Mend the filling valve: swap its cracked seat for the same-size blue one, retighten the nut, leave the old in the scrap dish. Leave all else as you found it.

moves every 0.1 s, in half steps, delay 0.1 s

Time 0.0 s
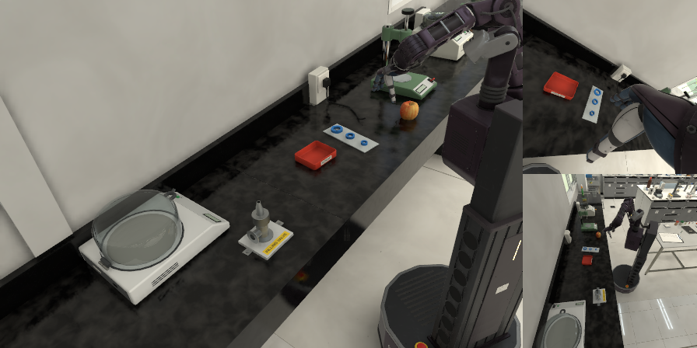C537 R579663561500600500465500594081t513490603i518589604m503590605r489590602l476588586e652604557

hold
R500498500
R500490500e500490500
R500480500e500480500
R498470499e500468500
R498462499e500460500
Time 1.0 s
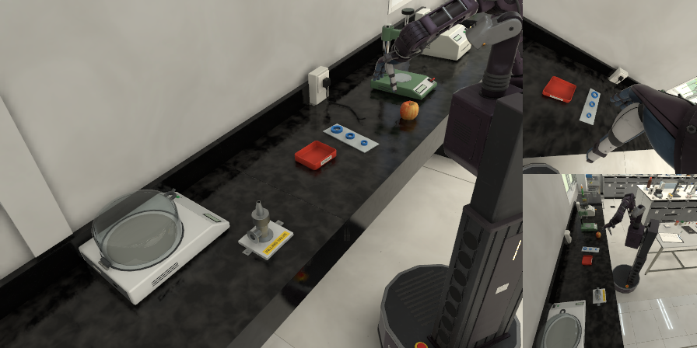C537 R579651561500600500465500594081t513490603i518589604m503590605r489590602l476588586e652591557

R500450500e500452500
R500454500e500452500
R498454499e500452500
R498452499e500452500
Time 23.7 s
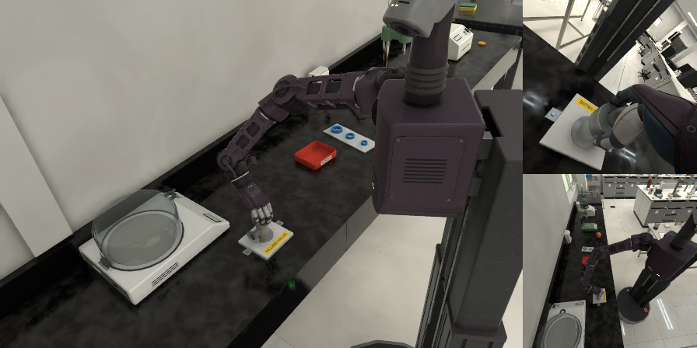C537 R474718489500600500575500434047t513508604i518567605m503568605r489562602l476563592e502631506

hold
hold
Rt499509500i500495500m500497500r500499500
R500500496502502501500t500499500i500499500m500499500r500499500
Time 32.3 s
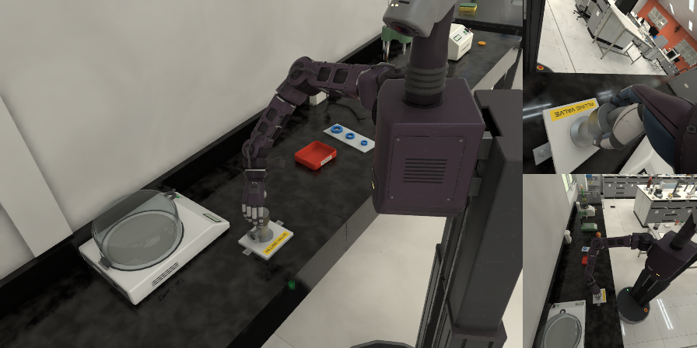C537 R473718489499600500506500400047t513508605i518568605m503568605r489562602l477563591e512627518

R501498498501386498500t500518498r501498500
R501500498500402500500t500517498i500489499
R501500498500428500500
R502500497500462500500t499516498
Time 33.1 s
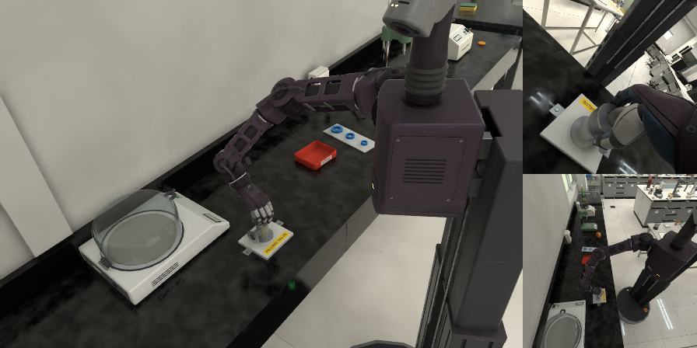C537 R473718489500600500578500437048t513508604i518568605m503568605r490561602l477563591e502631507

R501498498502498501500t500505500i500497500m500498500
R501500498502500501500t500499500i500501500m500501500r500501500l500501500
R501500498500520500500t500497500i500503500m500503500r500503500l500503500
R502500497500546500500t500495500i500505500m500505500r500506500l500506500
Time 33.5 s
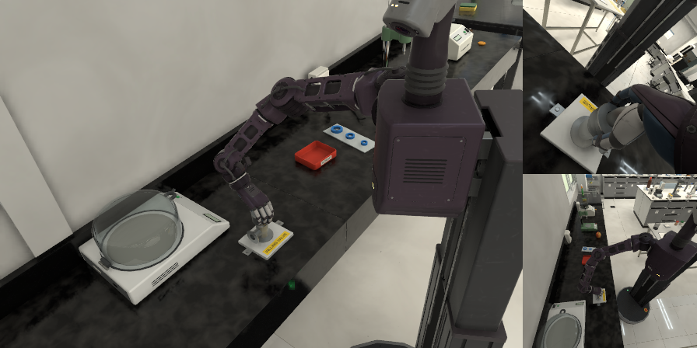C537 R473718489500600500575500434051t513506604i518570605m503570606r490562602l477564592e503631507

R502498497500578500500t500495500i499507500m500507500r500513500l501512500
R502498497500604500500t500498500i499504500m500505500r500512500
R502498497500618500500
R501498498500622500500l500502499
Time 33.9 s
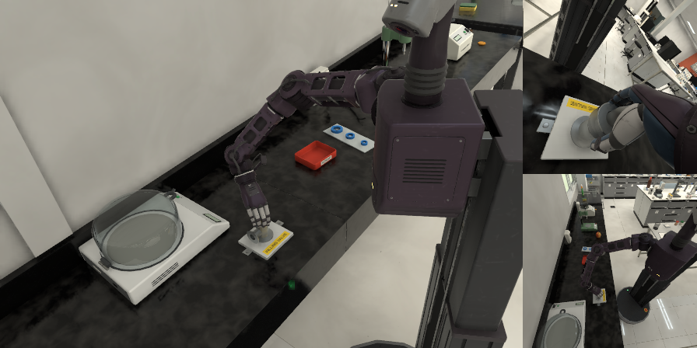C537 R474718489500600501522501403061t513502605i517575606m503576606r490575602l477576591e513629518

R499496497499624502500t500501500
R499496497499624502500
R500496496499624502500
R500496493499624502500
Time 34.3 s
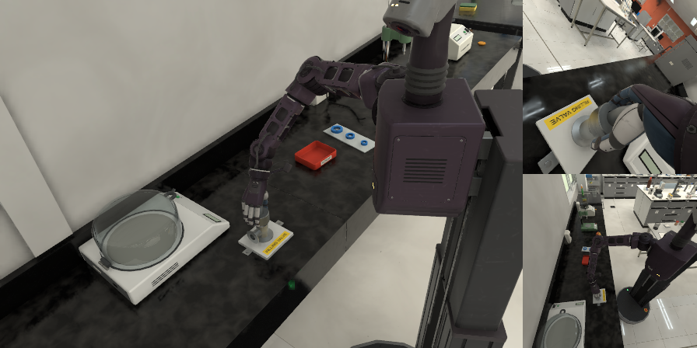C537 R473718489501600501443501418060t513503604i517575606m503576606r490576602l478574592e523624526

R497496493498624503500e480464494
R497498498499624502500e497500498
R501502503501624498500e521544504
R505502503502622497500i500496500m500495500r500496500l499499500e528570501
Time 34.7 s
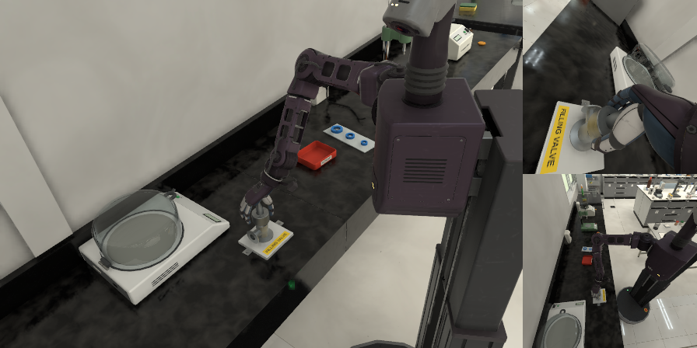C537 R472718488499600499401499487060t513502604i517575606m503576606r490576602l478574592e522622526

R506500502502622497500l499496500
R503500499501622498500i500496500m500495500r500495500l499497500
R499500497502612501500i500496500m500495500r500495500l499500499e462548459
R499500497502598501500i500496500r500495500l499502498e453528458
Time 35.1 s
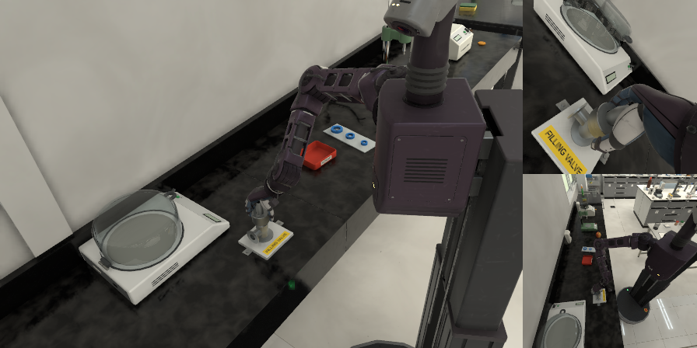C537 R473718489500600499422501562055t513503604i517571606m503570606r490570602l478568594e520634521

R499500497502564501500t500504500i500499500m500499499r500495500l499500498
R500500496501526498500t500515500i500494500m500497499
R502500497501480498500t501528496i500487498m500493498l500499499e501490506
R502498497500444500500t503536491i499481497m500490498
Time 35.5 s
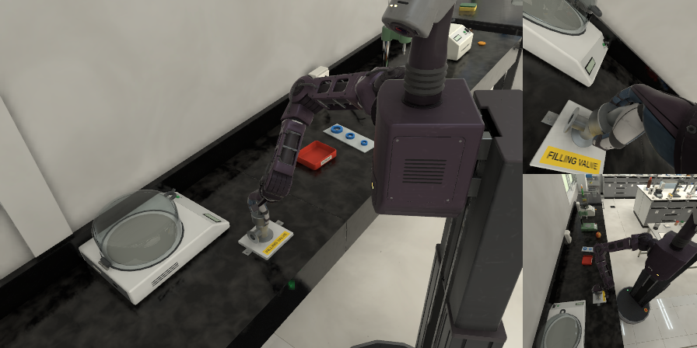C537 R473718489501600500438501579048t513509605i518569605m503569605r490566602l477568592e516635518

R502498497500412500500t502533492m501489498
R501498498500392500500i499479496m501486497r500496500l500495500
R499498497499380502500t500527494i500482497m501487498
R500498496499376502500t499522496i500485498m501490499e535454531
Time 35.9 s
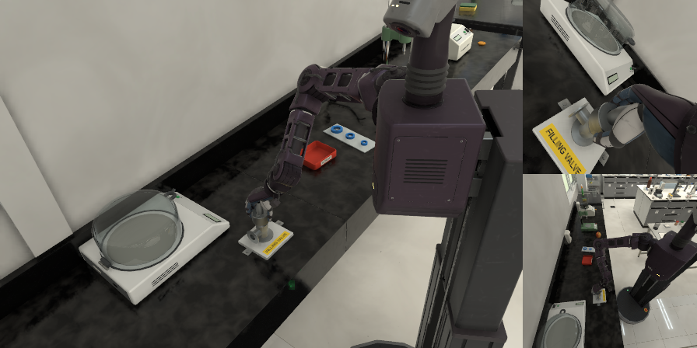C537 R473718489501600500403501525046t514510605i518569605m502569605r490563602l477564591e524629525

R502498497500374500500t498516498i500489499m501492499
R502498497500374500500t498512498i500492499m501493499
R502498497500376500500t499509499i500493499m501494499
R502498497500376500500t499509499
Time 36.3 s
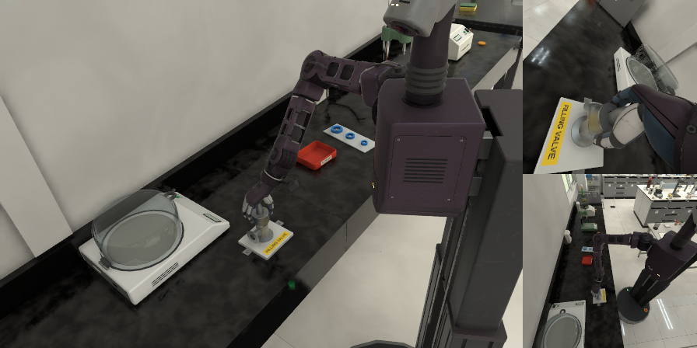C537 R473718489500600501417500444048t513508604i518568605m503568605r490562603l477563591e523621527

R502496497500378500500t500512499i499493500m501494499e462504478
R502496497498378499500t500516498i499491499m501493499e470532476
R503498499501378498500t500519498e473542471
R503498502501378498500
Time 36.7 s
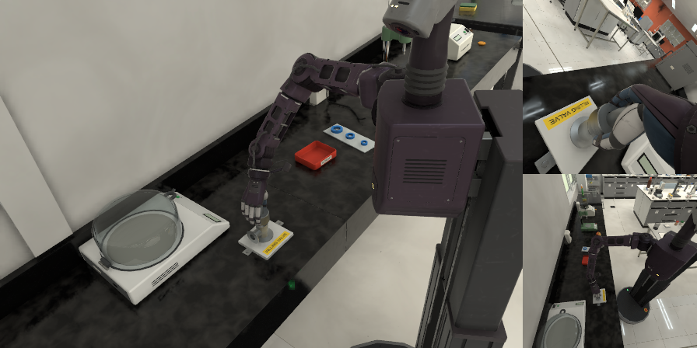C537 R473718489500600500486500401047t513508604i518568605m503568605r490562602l477563591e517625522

R503498499501380498500t499517498
R501498498500382500500
R501498498500394500500t499515498r500497499
R501498498500412500500
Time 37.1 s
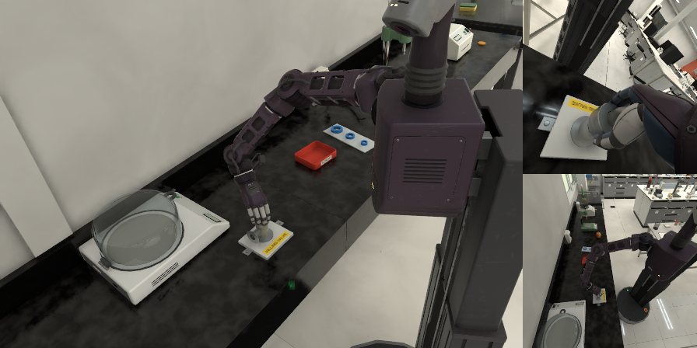C537 R473718489499600500560500420047t513509604i518569605m503569606r490562602l477563591e505629511

R501498498501446498500
R502498497503476499500
hold
hold
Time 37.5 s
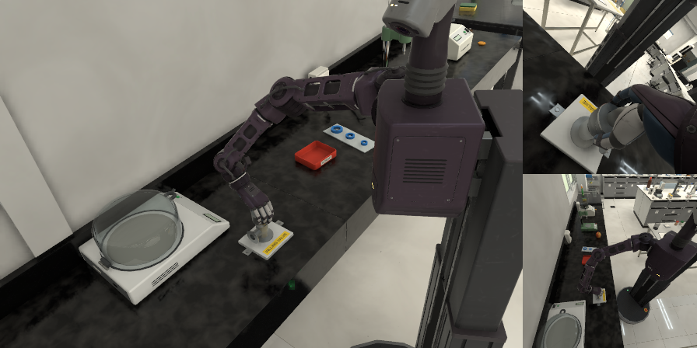C537 R474718489500600500578500437047t513508604i518568605m503568605r489561602l477563591e502630506

hold
R501498498500500500500t500509500i500495500m500496500r500499500
R501498498500502500500t500501500i500499500m500499500r500499500
R501498498500522500500t500498500i500502500m500502500r500502500l500502500
R501500498500548500500t500496500i500504500m500504500r500504500l500505500
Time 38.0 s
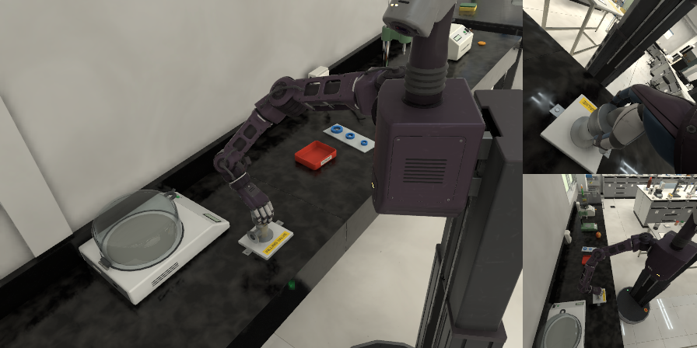C537 R474718489500600500575500434050t512506604i518569605m503569606r489561602l477563592e502630507

R502500497499574502500t500494500i500507500m500507500r500511500l500511500
R502500497500590500500t500496500r500513500l500513499
R502498497500600500500t500499500l500509499e556482557
R502498497500604500500
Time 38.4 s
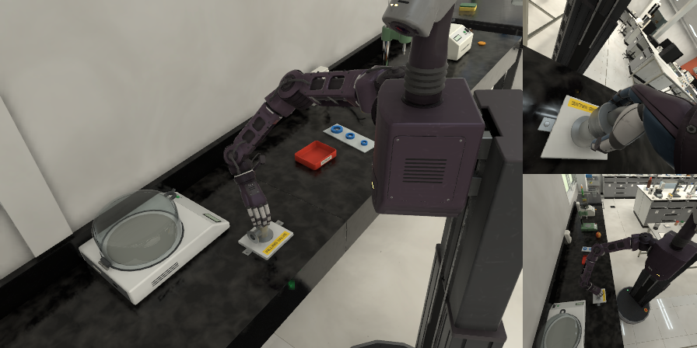C537 R473718489500600501529500404061t512502604i518576605m503576606r489574602l477577591e511629516

R502498497499606502500
R500498496499604502500i500499500
R500498496500602500500
R500498496500604500500
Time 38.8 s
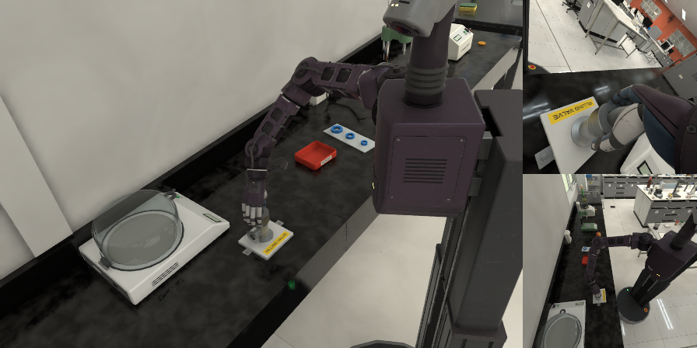C537 R473718489501600501460501408060t512503604i518575605m503576606r489576602l477577591e521624525

R500498496499604502500
R500498496499604502500t500505500i500494500m500495499r500495500l500494501
R499498497499602502500l500492501e499490502
R498498499502602501500t500505500i500495500m500495500r500495500e514522504
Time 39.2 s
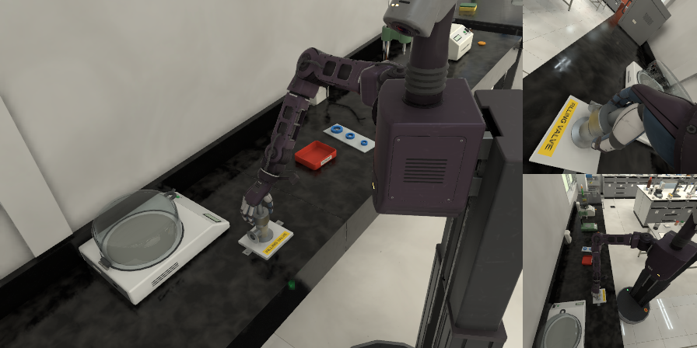C537 R473718488500600499410500456053t512505605i518571605m503572605r489572602l477572592e521619526

R500500500503598499500t500499500i500496500m500495500r500495500l500497500e529548507
R502500501501588498500t501504500i500498500m501500500r500494500l500497500e525552502
R503500499501558498500t501516499i499492500m501497500
R503500499502520501500t502530495i499485498m500493499
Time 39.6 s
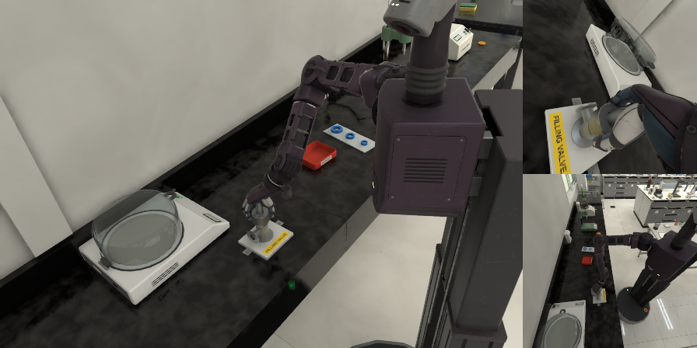C537 R473718488501600499401501512049t512508605i518570605m504571605r489566602l477567592e525627526

R501500498502476501500t503536491i499479496m500489498
R500500500502440501500t503532492
R500500500500410500500t502531492i499479496m501488498r500497500l500497500
R500500500500388500500t501526494i499482497m500489498
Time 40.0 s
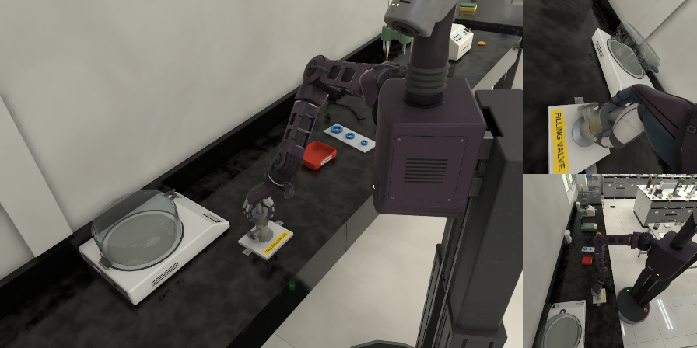C537 R473718488501600500402501480046t513511605i518569605m503570605r489565602l477566592e526625527

R498500499500378500500t500521496i499485498m500492499
R498500499500376500500t499517497i499488498m500494499
R499498497499376502500t499514498i499490499m501495499e457504475
R499498497500374500500t499512499i500492500e467532474
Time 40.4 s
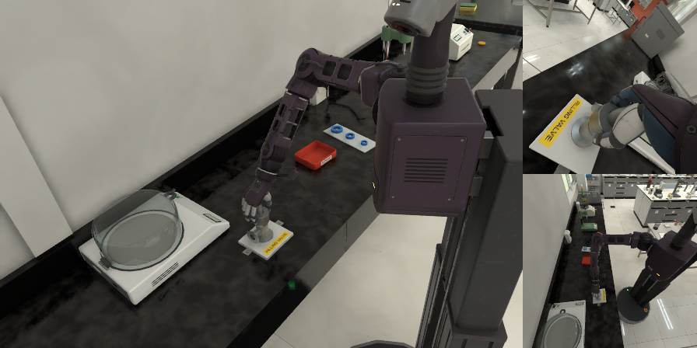C537 R473718488500600500447499415047t513508604i518568605m503568605r489563602l477564592e519620524

R500498500503374499500t498512499i500493500m501497500r500499500e472544470
R502500501503376499500t498514499m500498500r500499500
R502500501501376498500t498516499i499492499m500497500r500498500
R500500500500376500500t498518498i499490499m500496499
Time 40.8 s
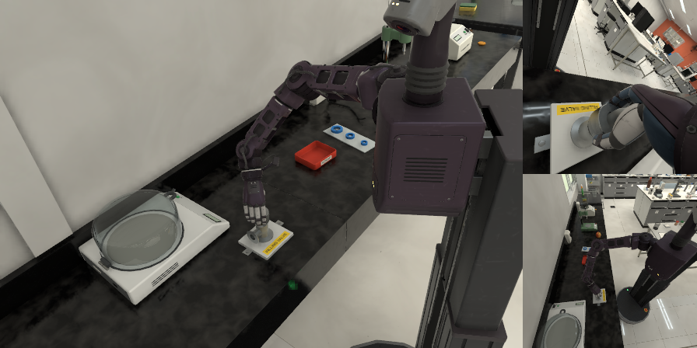C537 R474718489500600500527500404048t513508604i518568606m503569605r489562602l477564592e511627517

R498500499500392500500
R499500497500412500500t498519498m500495499
R499498497503448499500
R499496497503476499500
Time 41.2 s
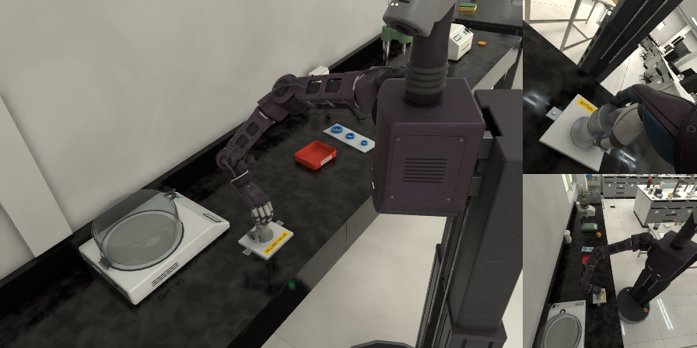C537 R474718489500600500576500435047t513508605i518568606m503569605r489562602l477564592e502630507

R499494497
R500492496500498500500
hold
hold
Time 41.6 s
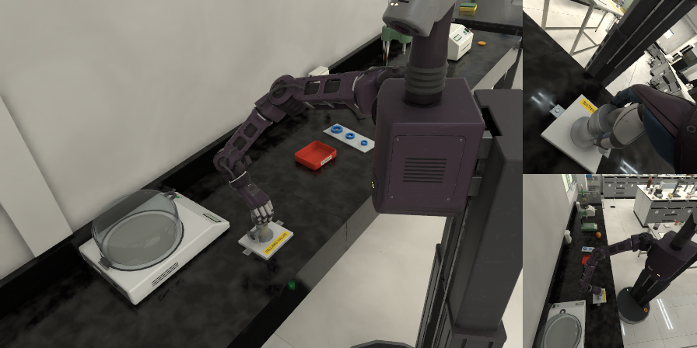C537 R474717489500600500578500437047t512508605i518568606m503569605r489562602l477564592e502629507

hold
R500484496500506500500t500522496i500487498m501494499r501497499
R500468496500514500500t501534491i499481496m501490498r501496499
R501448498500524500500t503538489i499479495m501489498r501495499
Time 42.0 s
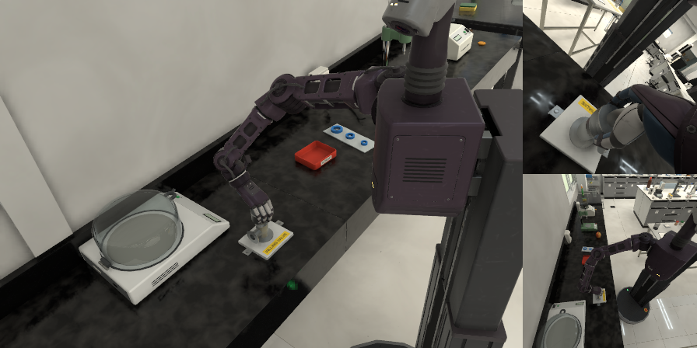C537 R473714489500600500575500434047t512509605i519567606m504569605r489562602l477564592e503627508

R503434499500530500500t503539488i499478495m500487497l500498500
R503422499500536500500
R500418496500540500500
R496428488498542499500t502536490i498479496m500488498
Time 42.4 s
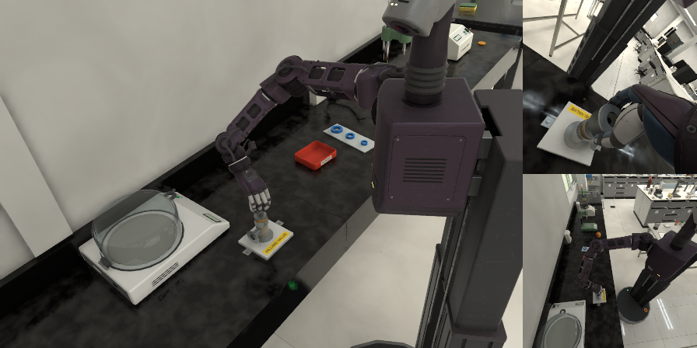C537 R473701489500600501558501418046t512510605i519567606m503569605r489563602l477562592e509617517

R487446475498544499500t502532492i498481496m501489498
R473478457500544500500t502529493i499483497m501490498r500496499
R462506438500544500500t501526494i499484497m501491498
R455526426500542500500t501525495i499485497
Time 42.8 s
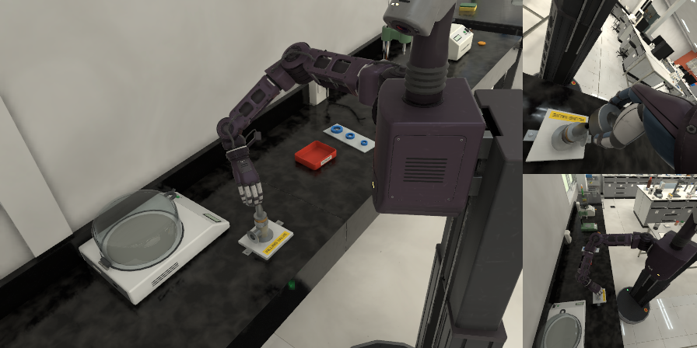C537 R469695482500600500531500405046t512509605i519567606m504569605r489562602l477562592e510614518

R453532425500542500500t501524496m500492499
R455534426499542502500t502527494i499485497m500491498
R458536428499544502500t502530493i499484497
R463540436499544502500t502532493i499483497m500491498
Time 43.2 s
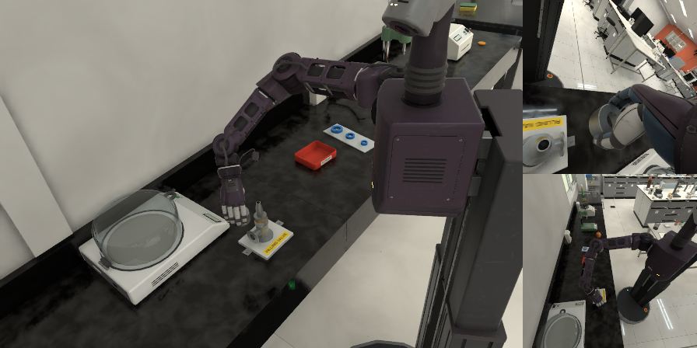C537 R459702468501600500503500400046t512509604i518567605m503568605r489562602l477562592e504618512

R467544444501544503500t503534491i499481496m500490498r501496499
R471558453501544503500t503535491i499480496m500489498
R477572462502542501500
R486586474500542500500i499481496
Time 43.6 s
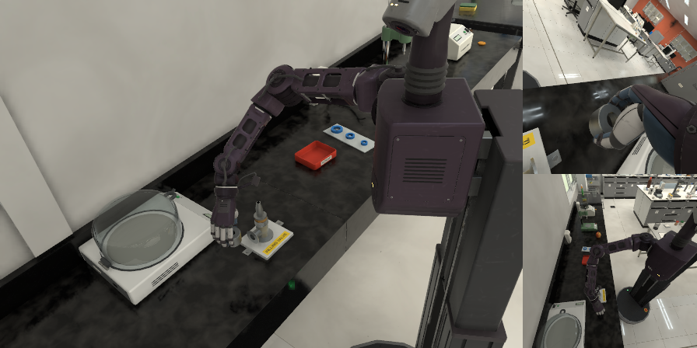C537 R453713459500600500474500403046t512509604i519567605m503568605r489562602l477562592e500625505

R494588487499540502500t502534492m501490498
R500580496501534503500t502533492i499482497
R504568498502528501500t502532493
R503556499502516501500
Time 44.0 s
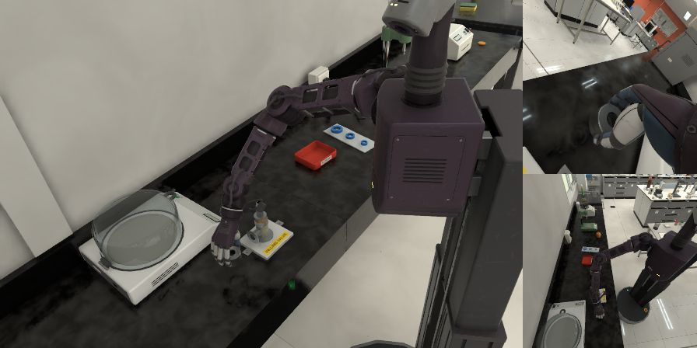C537 R452729457501600500452500412046t512509605i519567605m503568605r489562602l477562592e500636501

R502546497502508501500t502530493i498483497m500491498r500497500
R501538498
R501530498
Rr500496499
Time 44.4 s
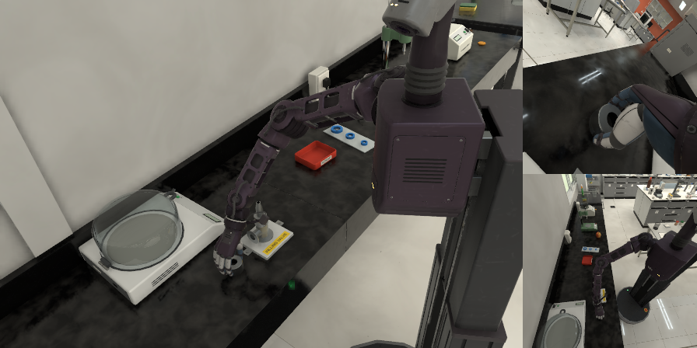C537 R452737457500600500449500414046t512509604i518567605m503568605r489562602l477562592e502644498

R504504498
hold
R501500498
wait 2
Rt501523496i500487498m501493499r501497500
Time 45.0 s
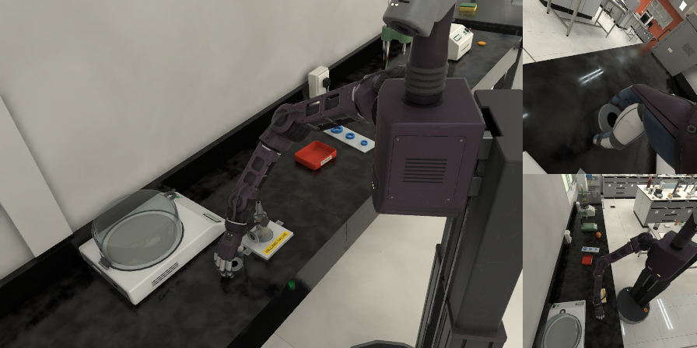C537 R452738457500600500449500414047t513508605i518567606m503568606r489562602l477562592e502645497

R501498498t500508500i500496500m500498500r500499500
Rt500499500i500501500m500501500r500501500l500501500
Rt500497500i499503500m500503500r500503500l500504500
Rt500496500i500505500m500505500r500505500l500506500
Rt500490499i500512499m500511499r500514500l501513499
R501494498500504500500t500493500i500508500m500507500r500514500
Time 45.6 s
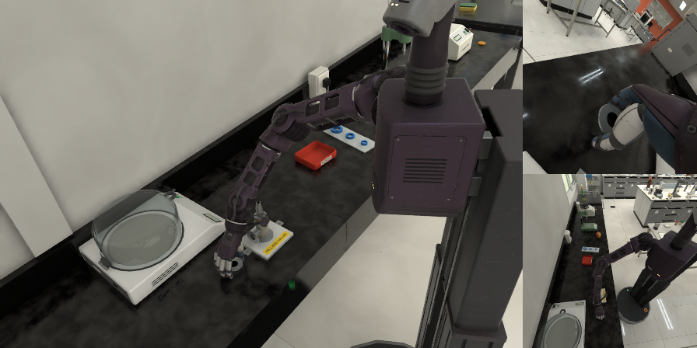C537 R452738457500600500449500414059t512503605i518574606m503575605r489568603l477570592e502645497

R501486498500510500500t500497500r501510500
R501476498500516500500
R502470497500522500500t500502500i500499500l500502500
R502462497500528500500
